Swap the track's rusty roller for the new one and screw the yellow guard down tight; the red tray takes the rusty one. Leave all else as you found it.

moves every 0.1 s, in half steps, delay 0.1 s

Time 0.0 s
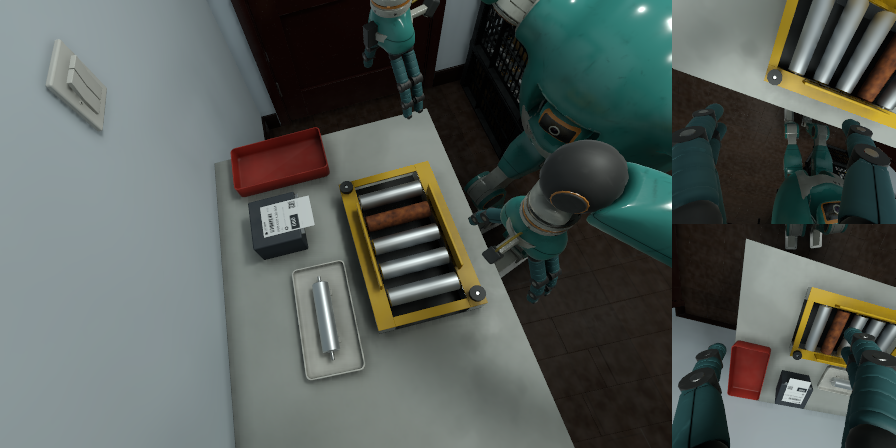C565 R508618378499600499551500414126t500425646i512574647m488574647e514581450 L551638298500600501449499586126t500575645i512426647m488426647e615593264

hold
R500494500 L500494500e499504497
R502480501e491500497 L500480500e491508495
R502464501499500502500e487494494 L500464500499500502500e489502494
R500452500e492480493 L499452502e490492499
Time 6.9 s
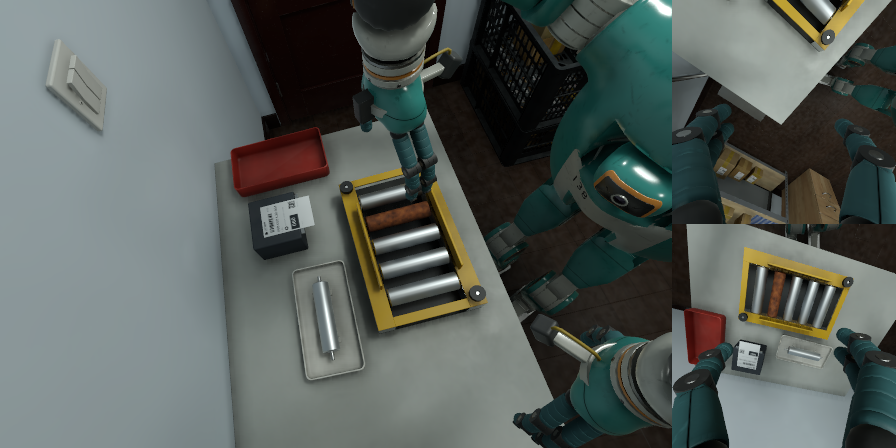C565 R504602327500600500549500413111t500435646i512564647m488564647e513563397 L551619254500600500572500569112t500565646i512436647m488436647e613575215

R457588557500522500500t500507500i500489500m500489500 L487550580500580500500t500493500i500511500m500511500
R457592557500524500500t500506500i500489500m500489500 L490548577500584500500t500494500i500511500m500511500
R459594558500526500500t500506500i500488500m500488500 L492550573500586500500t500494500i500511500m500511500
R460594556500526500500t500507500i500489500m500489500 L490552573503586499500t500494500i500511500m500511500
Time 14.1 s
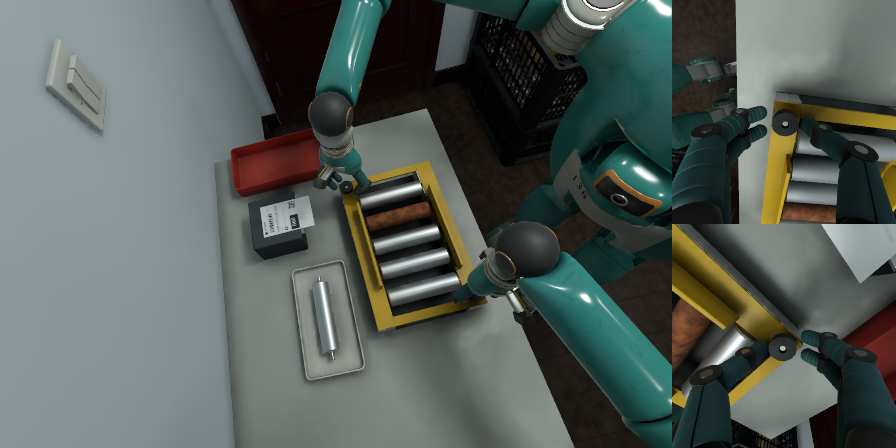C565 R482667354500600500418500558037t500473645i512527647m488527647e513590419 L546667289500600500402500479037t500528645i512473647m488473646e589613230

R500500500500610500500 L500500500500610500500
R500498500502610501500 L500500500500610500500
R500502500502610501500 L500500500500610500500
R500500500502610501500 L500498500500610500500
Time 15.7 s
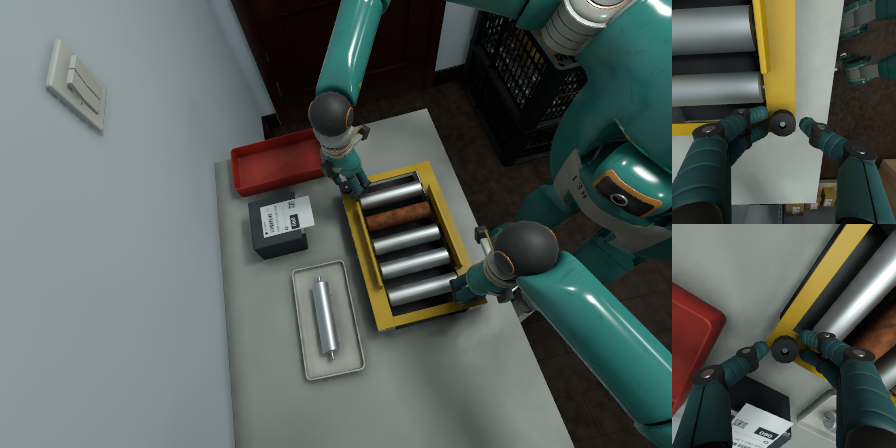C565 R483667354500600500570500429032t500475645i512524647m488524646e513588419 L546667290500600500600500503032t500525645i512476647m488475646e588605230

R498500499500608500500t500505500i500500499m500495500 L500500500498608499500t500495500i500505500m500504500
R498500499500578500500t500504500i500502500m500495500 L498500499500576500500t500495500i500505500m500504500
R500500500500534500500t500504500m500495500 L500500500501532498500t500499500i500505500m500504500
Rt500499500m500495500 L500500500500508500500t500501500i500501500m500504501
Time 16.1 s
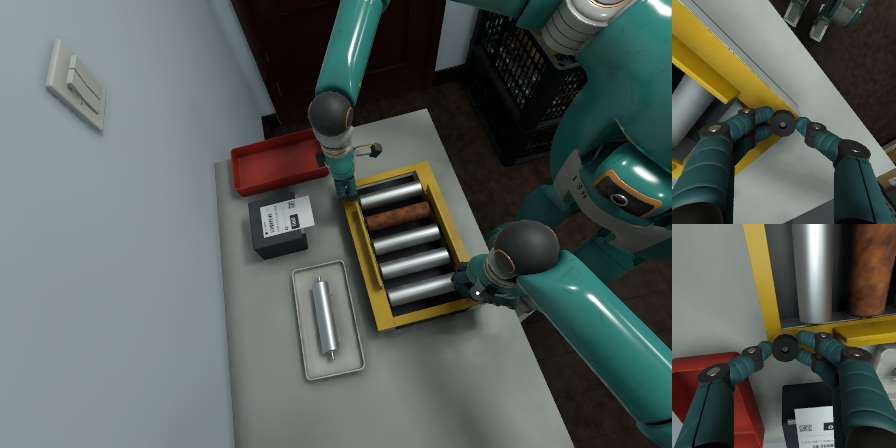C565 R482667354500600500512500401024t500480645i512522646m488519647e513587418 L546667289500600500581500442023t500521646i512480647m488480646e588604230

Rt500507497i500494498m500495498 Lt500497499i500503499m500501500
R500500500500498500500t500518493i500485496m500487495 L500500500500498500500t500484494i500511496m500509497
R500500500500466500500t500526488i500480493m500482492 L500500500500466500500t500473488i500520492m500517493
R500500500500422500500t500522490i500484495m500483493 L500500500500422500500t500472487i500521491m500519492
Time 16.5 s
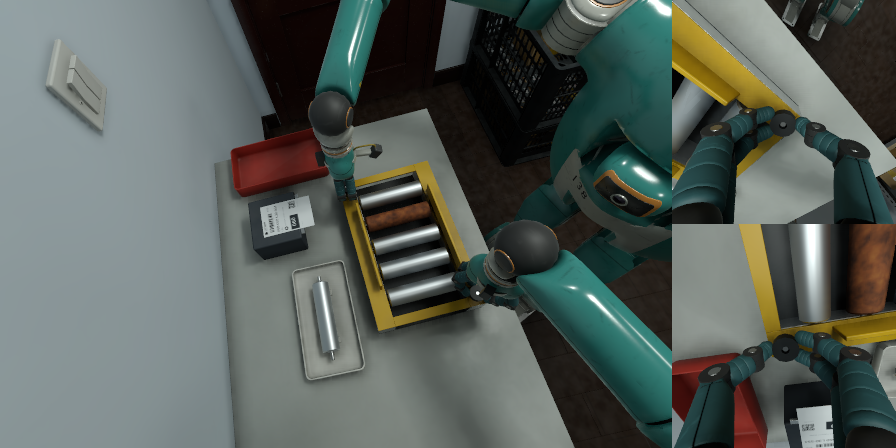C565 R482667354500600500515500401020t500482645i512519646m488517646e513587418 L546667289500600499583500444020t500520645i512482647m488482646e588604230

R502500501500398500500t500518493i500488496m500486495 L500498500500398500500t500475488i500519492m500518493
R503500499500390500500t500519492i500487496m500485495 L500498500500392500500t500477489m500517493
R502500501500390500500t500520491i500485495m500484494 L498498499499390502500t500478490i500518493m500516494
R502500501499390497500t500521490m500483493e500498500 L499498497499388502500
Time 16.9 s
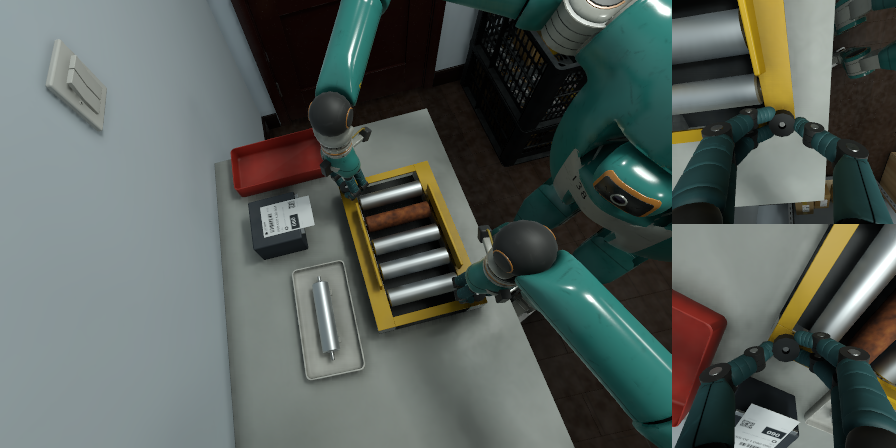C565 R482667353500600500579500439019t500482645i512519646m488517646e513588419 L546667290501600500599499516018t500518645i512483646m488482646e588605230

R504500501501390498500 L501498498500388500500i500517493
R504500501500390500500t500521491i500486495 L501498498500390500500t500479490m500515494e501500498
R503500503500390500500m500484494 L501498498499390502500
R503500503500390500500 L501498496499390502500t500479491i500517494
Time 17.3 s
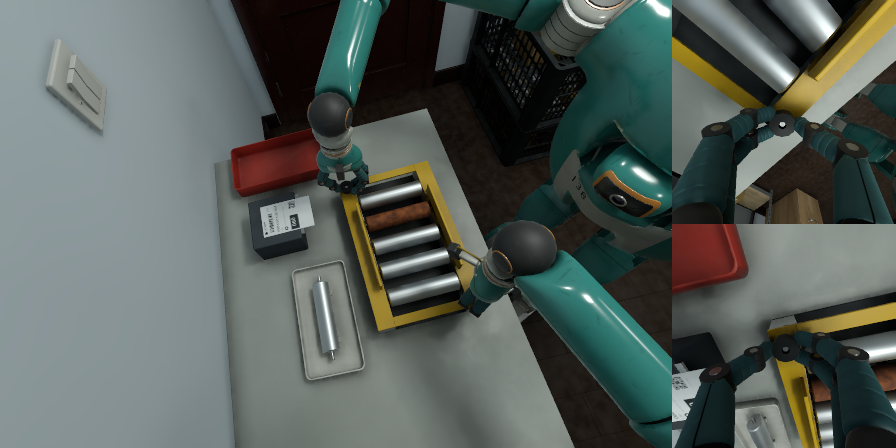C565 R482667353500600500599500517018t500482645i512518646m488517646e512589418 L545667290500600500555500584019t500518645i512483646m488482646e588607230

R502500505500390500500 L503498497500390500500
R502500505500390500500e501498503 L503498497500390500500
R502500505500390500500 L503498497500390500500
R502500505501390498500 L505498498500390500500
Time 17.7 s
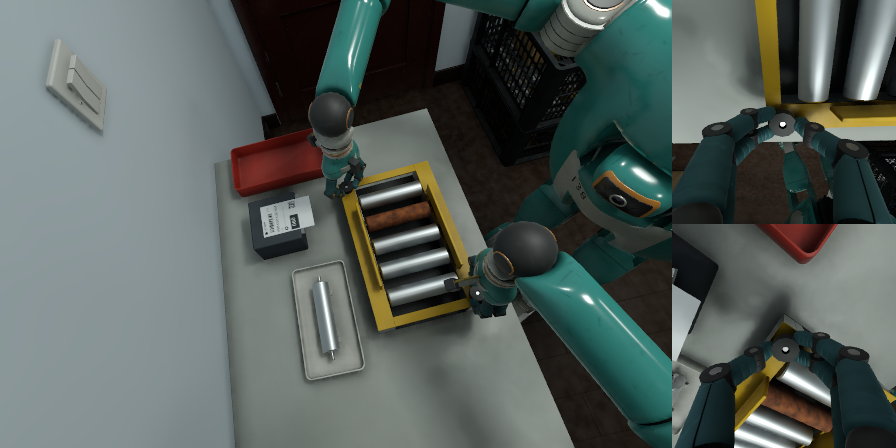C565 R482667353500600499554501584019t500482645i512518646m488517646e512589419 L545667290500600501475499597019t500519645i512483647m488483646e588608230

R500500506501390498500 L504498499500390500500
R500500506500390500500e501496498 L504498499501390498500
R500500506499390502500 L504498499501390498500
R498500506500390500500 L506500502498390499500
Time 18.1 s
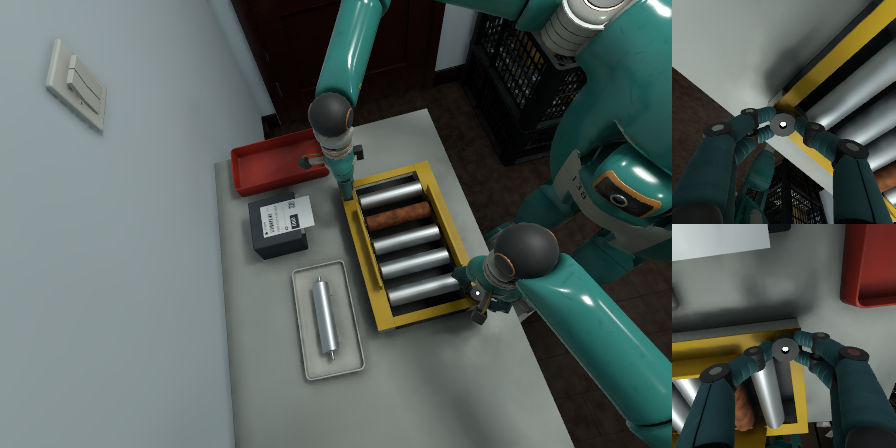C565 R483666353500600500474500597019t500482645i512518646m488517646e512589419 L545667289500600501412499547019t500519646i512484647m488483646e589610230

R498500506500390500500 L506498502500390500500
R498500506500390500500 L504498501500390500500
R499500504500390500500 L504498501501390498500
R497500503500390500500e500496500 L503498503501390498500
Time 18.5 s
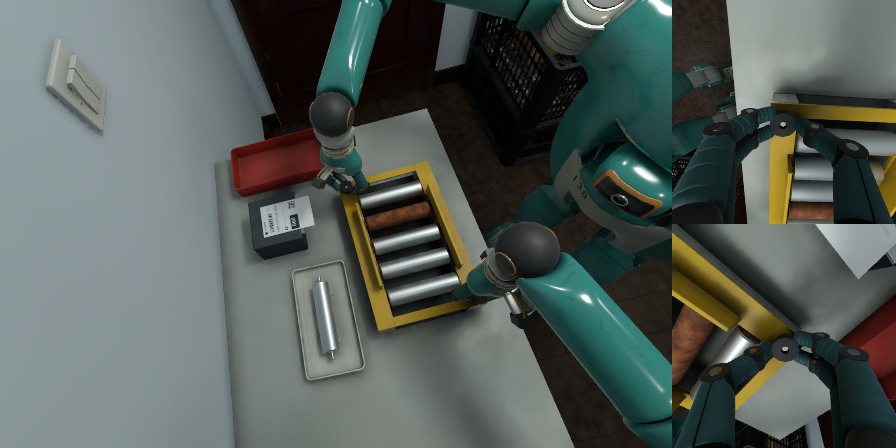C565 R483667353500600500411500546019t500482645i512518646m488516646e513590419 L545667289499600500406499466019t500519646i512484647m488483646e589613230

R497500503498392499500 L503498503500390500500
R497500503498392499500t500519492i500488496m500487495 L503498503500392500500t500480491i500514494m500512495
R497500503500390500500t500509497i500495499m500494498 L503498503502392501500t500491497i500506498m500506498
R497500501500390500500t500499500i500501500m500501500 L501498503502392501500t500501500i500499500m500499500
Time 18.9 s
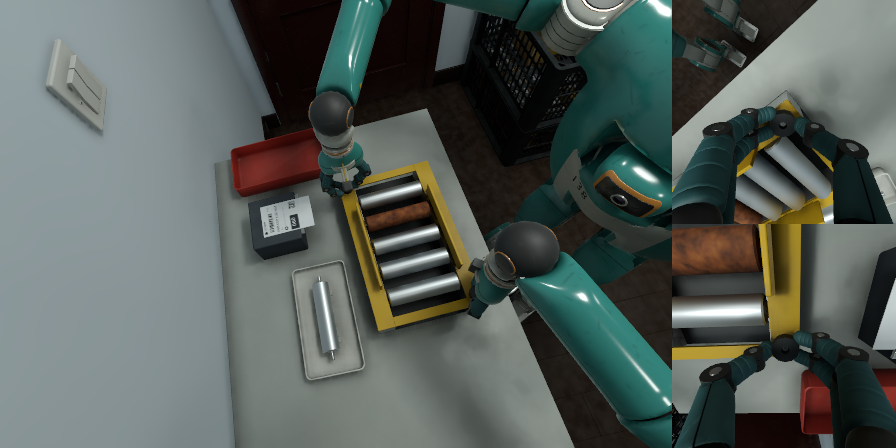C565 R483666353500600500406500466019t500482645i512518646m488517646e513590419 L545667289500600500461499408019t500519645i512483647m488483646e589616231

R497500501500422500500t500498500i500502500m500502500 L501498504500422500500t500502500i500498500m500499500
Rt500497500i500503500m500503500 Lt500503500i500497500m500497500
R500500500500526500500t500497500i500504500m500504500e501490498 L501500503500526500500t500503500i500496500m500496500
R500500500500576500500t500494500i500507500m500508500 L502500501500578500500t500506499i500492500m500493500
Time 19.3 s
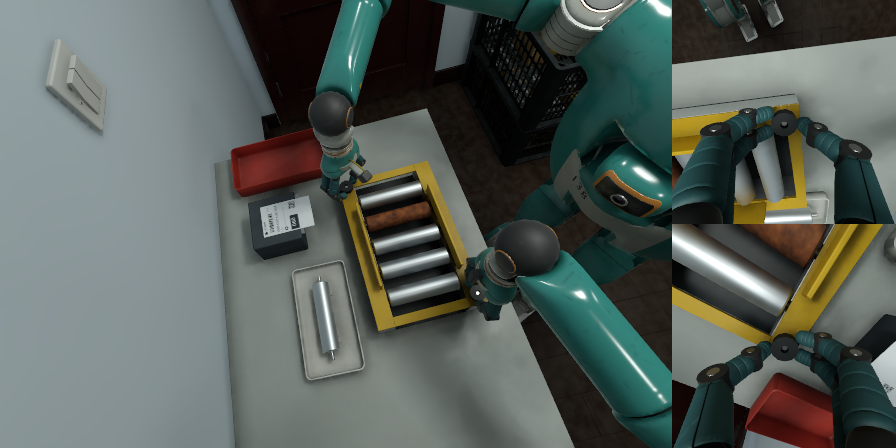C565 R482666354500600500428500430025t500478646i512521646m488519646e513591419 L545667290500600500502500400025t500523646i512481647m488481646e589618231

R500498500500604500500 L501500498500604500500t500506499
R502502501502610501500i500503500 L500502500500608500500t500504500
R500500500502610501500 L500500500500610500500t500501500
R500500500500610500500t500499500 L500498500500610500500t500499500
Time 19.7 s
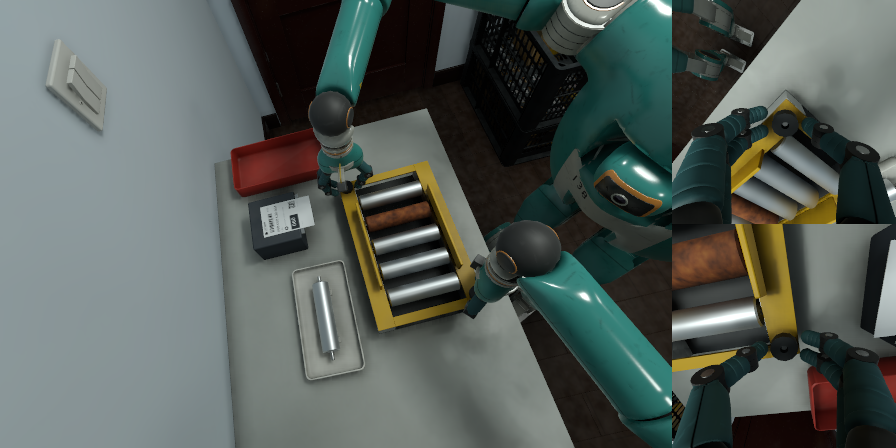C565 R483666354500600500400500499036t500473646i512527646m488526646e513590419 L546667290499600500433500426037t500529645i512474647m488475646e590615231

R500500500500610500500 L500500500498610499500
R500500500502610501500e499494497 L500502500498610499500m500499501
R500500500502610501500 L498500499501610498500
R500498500502610501500 L501498498501610498500
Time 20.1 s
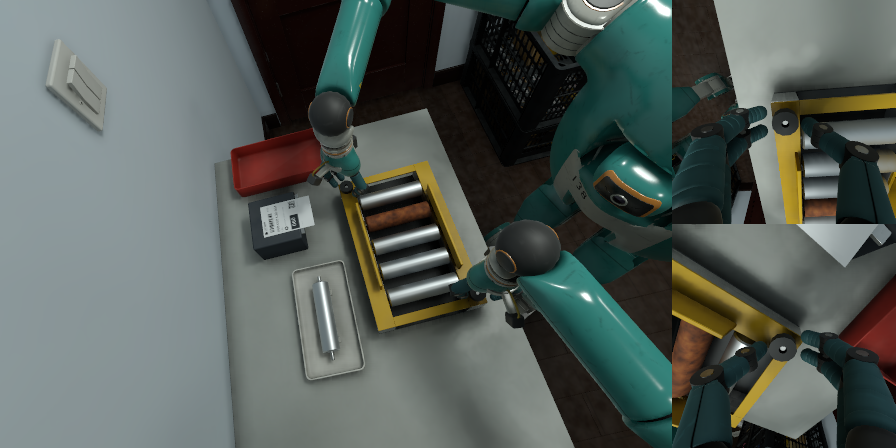C565 R482667354500600500432500573037t500472646i512527646m488526646e512590419 L546667290500600500400500500037t500528645i512473647m488474647e589613230

R500498500502610501500 L500498500500610500500
R500502500502610501500e501494498 L500502500500610500500
R500500500500610500500 L500500500500608500500
R498498499499610502500 L500498500500610500500
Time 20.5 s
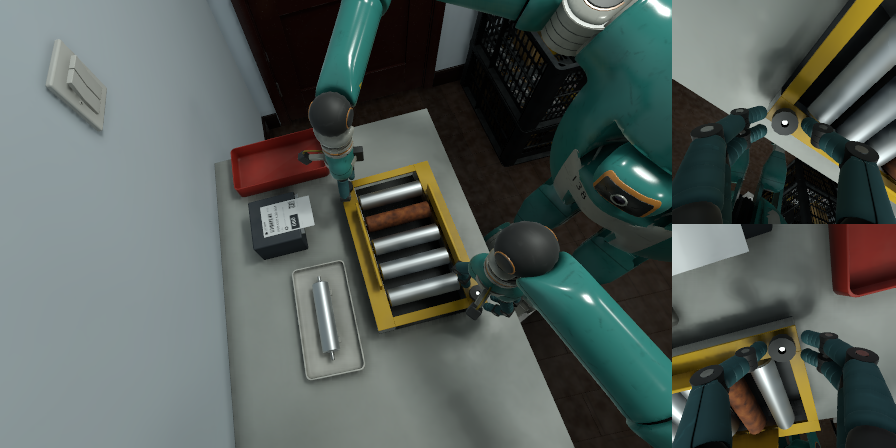C565 R482666354500600500509500600037t500473646i512527646m488526646e512589419 L545667289500600500433500574037t500528645i512473647m488473647e589610230

R500502500502610501500 L502502501500610500500
R500498500502608501500 L500500500500610500500
R500500500502610501500e500496500 L500500500500610500500
R500500500500610500500 L498500499500610500500
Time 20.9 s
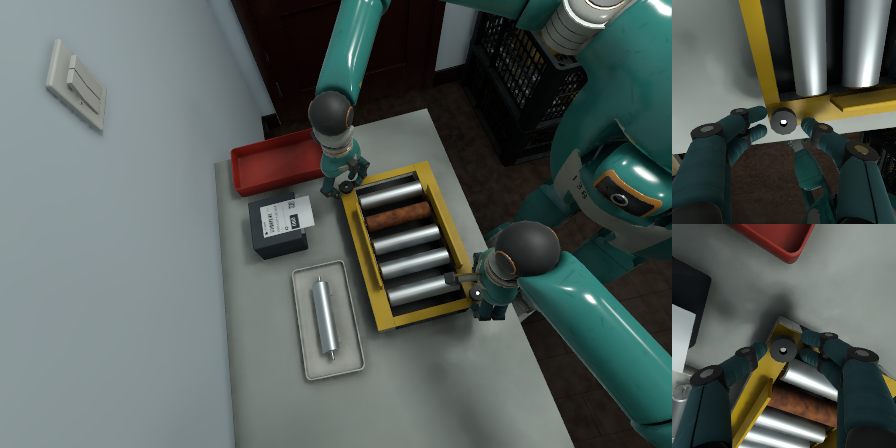C565 R482666354500600500579500561037t500473646i512527646m488526646e513589419 L546667289500600500509500600037t500528645i512473647m488473647e589608230

R500500500500610500500 L500500500500610500500
R500500500502610501500e501492498 L500498500498610499500
R500500500502610501500 L500500500499610497500
R500498500500610500500t500502500m500499500 L500500500501610498500t500499500i500502500m500503500
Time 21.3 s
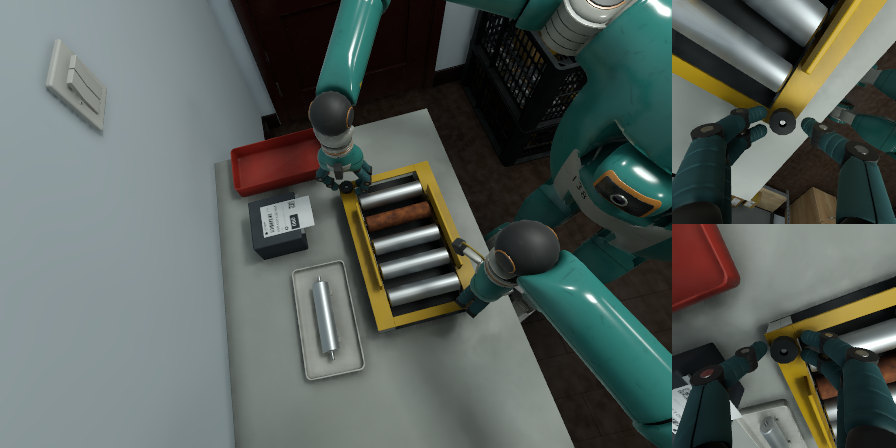C565 R482666353500600500598500483037t500473646i512527646m488526646e513588419 L546667290500600500580500560037t500528645i512473647m488473647e588606230

R499502502500610500500t500505500i500496500m500495500 L500502500501610498500t500495500i500506500m500506500
R500500500502610501500t500505500 L500500500500610500500
R500500500502610501500t500505500 L500500500500610500500t500495500i500506499m500506499
R500500500500608500500t500505500i500496500m500495500e499492496 L500500500500608500500t500495500i500506499m500506499
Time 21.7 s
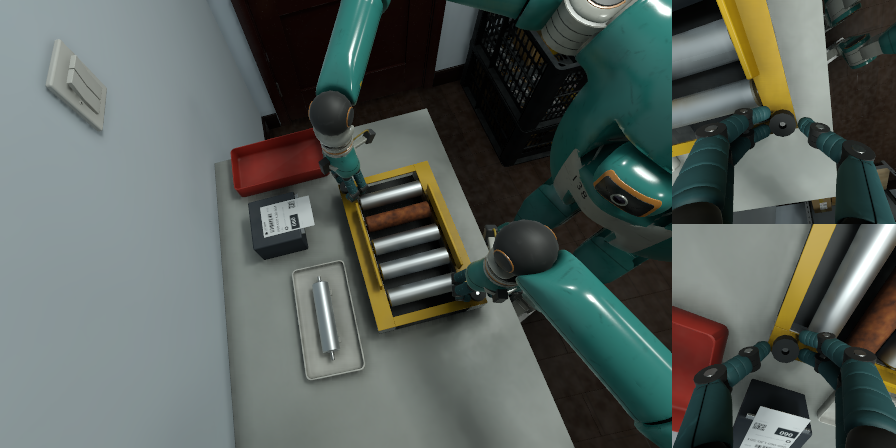C565 R482666354500600500553500415029t500477646i512524646m488523646e513588419 L546667290500600500598500482028t500524645i512478647m488478647e588605230

R500500500500576500500t500505500i500496500m500495500 L500500500500576500500t500495500i500505500m500506500
R500500500500532500500t500505500 L500500500500532500500t500501500i500504500
R500500500t500500499i500496501m500501500 Lt500498500i500501500m500501500
Ri500496501 Lt500490496i500506497m500507497
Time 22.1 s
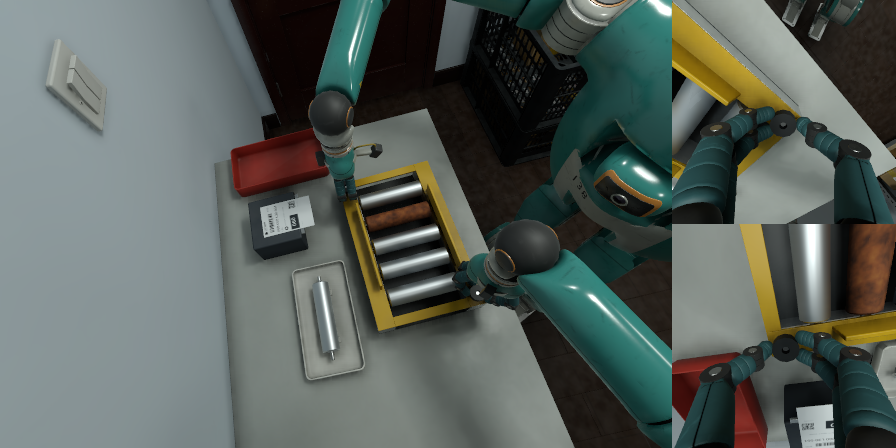C565 R482666354500600500511500401023t500480646i512520646m488520647e513587418 L546667290500600500581500441023t500522646i512482647m488482647e588604230

Rt500506498i500498499m500495499 L501500498t500481493i500511496m500512495
R500500500500468500500t500515496i500493497m500489497 L501500498500466500500t500477490i500515494m500516493
R500500500500422500500t500514496 L500498500500422500500t500479491
R500500500498396499500 L500498500500398500500i500515494m500517493
R503500499498390499500t500513495i500491497m500489496 L499498497500392500500i500514495
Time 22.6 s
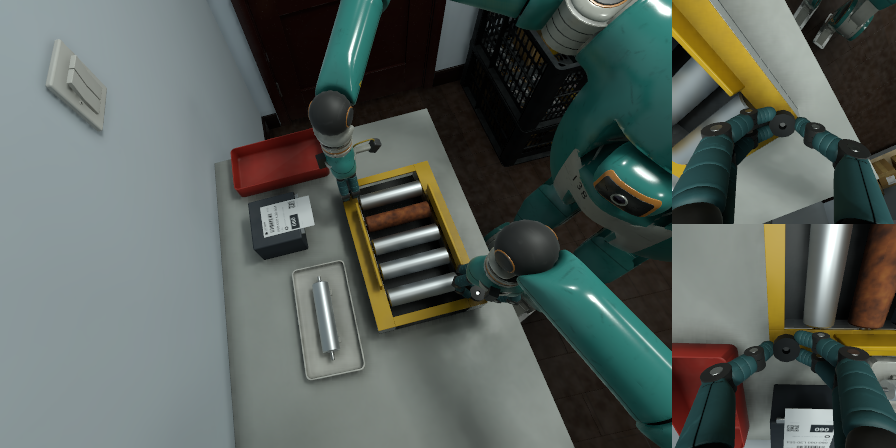C565 R482666354500600500538500408020t500482645i512519646m488520647e513587418 L546667290500600500594500466019t500519645i512483646m488482647e588604230

R503500499500390500500t500515494i500489496m500487496 L499498497500390500500t500485495i500510497m500513496
R503500499500390500500t500518493i500488496m500485495e499498497 L501498498499388502500t500483494i500512496m500515495e501500498
R504500501500390500500t500520491i500487495m500484494 L501498498499390502500t500481492i500513495m500516494
R504500501500390500500t500521491i500486495m500483494 L501500496500390500500t500479491i500515494m500518493
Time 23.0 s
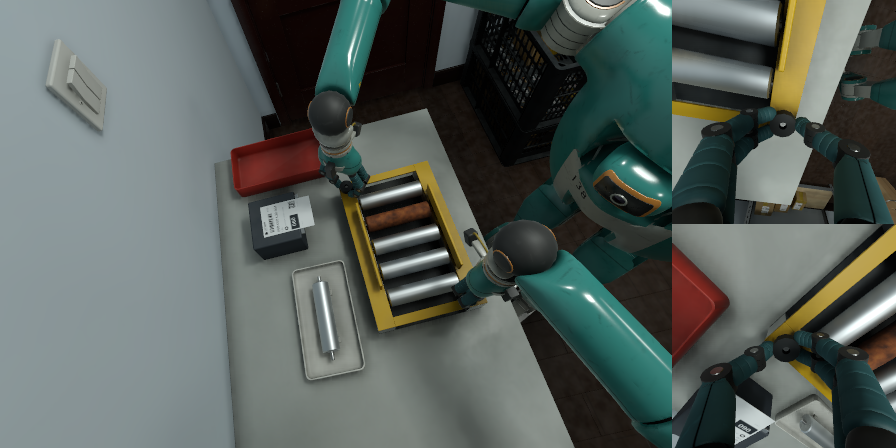C565 R482666353500600500594500466019t500482645i512518646m488519647e513588419 L545667290500600500589500546020t500520645i512483646m488482647e588606230

R504500501501390498500 L503500497500390500500
R503500503501390498500t500521490m500484494 L503498497500390500500
R503500503500390500500e501500503 L503498497500390500500
R503500503500390500500 L505498498500390500500
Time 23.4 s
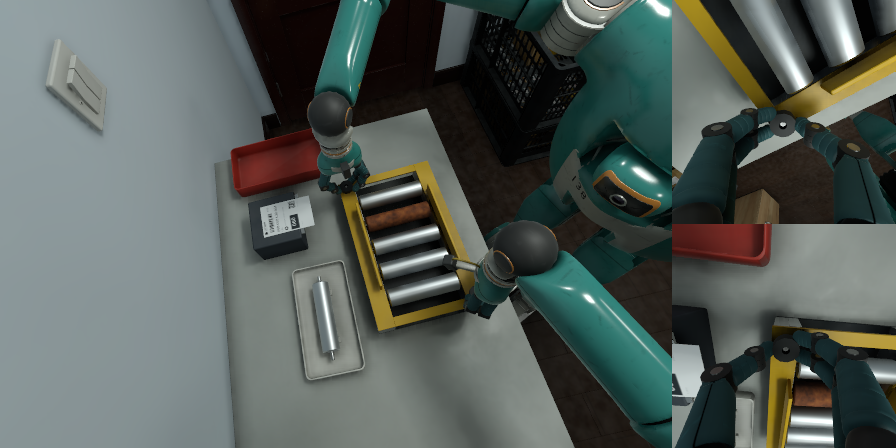C565 R482666353500600500589500546019t500482645i512518646m488518646e512589419 L545667290500600501527499596019t500520645i512484646m488482647e588607230

R502500505500390500500 L504498499500390500500
R502500505500390500500e501498503 L504498499500390500500
R502500507500390500500 L506498500501390498500
R502500507500390500500 L506498502501390498500
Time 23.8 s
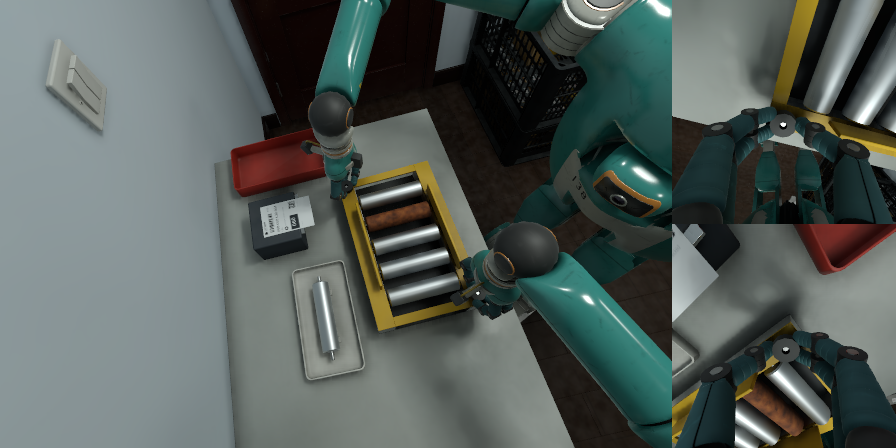C565 R482666353500600499526501597019t500482645i512518646m488518646e513589419 L545667289499600501447499585019t500520645i512484646m488482646e589609230

R500500506500390500500 L506498502500390500500
R500500506500390500500 L506498502500390500500e500502500
R498500506500390500500 L505498504500390500500
R498500506500390500500e500498500 L503498503500390500500
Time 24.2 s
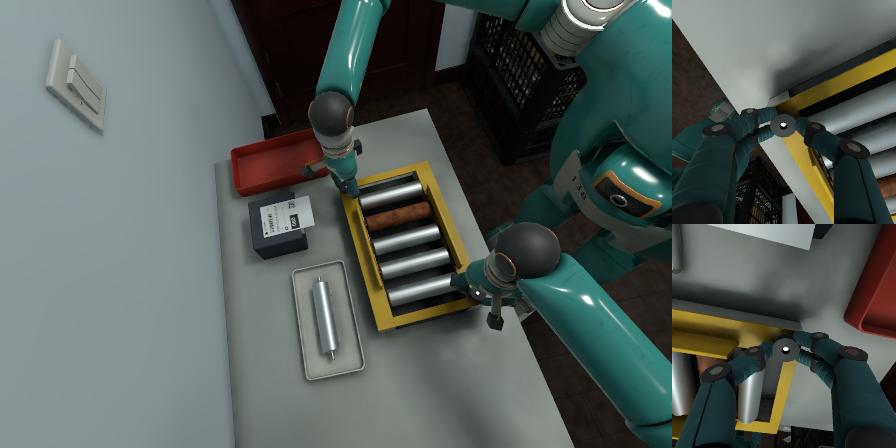C565 R483666353500600499446501584019t500482645i512518646m488518646e513590419 L545667289499600500401499517019t500520645i512484646m488483646e589611230

R498500506500392500500 L503498503500392500500
R496500505500392500500 L502498505500392500500
R496500505500390500500 L502498505502390501500
R497500503499390502500t500519492i500488495m500486495e501498503 L501498504502390501500t500481492i500512496m500515494
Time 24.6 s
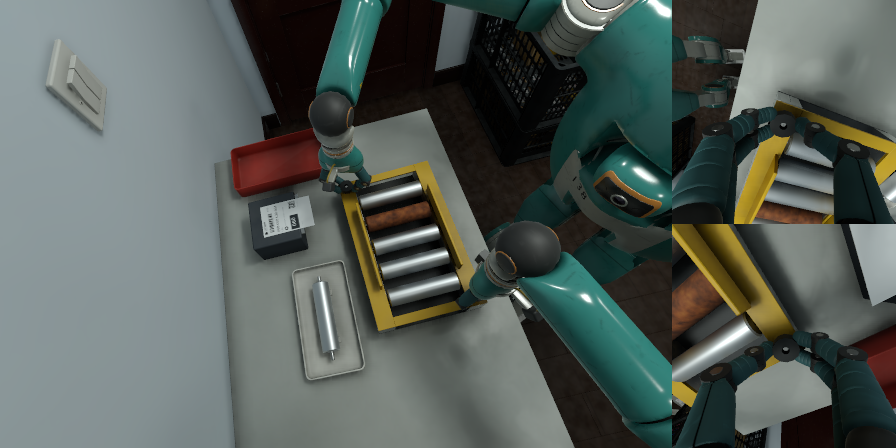C565 R483666353501600500401501517019t500482645i512517646m488518646e512590419 L545667289499600499421499439019t500520645i512484646m488483646e589613230

R497500503497390501500t500509497i500494498m500493498 L501498504500390500500t500491497i500505498m500507498
R497500503498392499500t500499500i500501500m500501500 L501498504500392500500t500501500i500499500m500499500
R497500501500424500500t500498500i500502500m500502500 L499498504502424501500t500502500i500498500m500498500
R497500501500468500500t500497500i500503500m500503500 Lt500502500i500497500m500497500
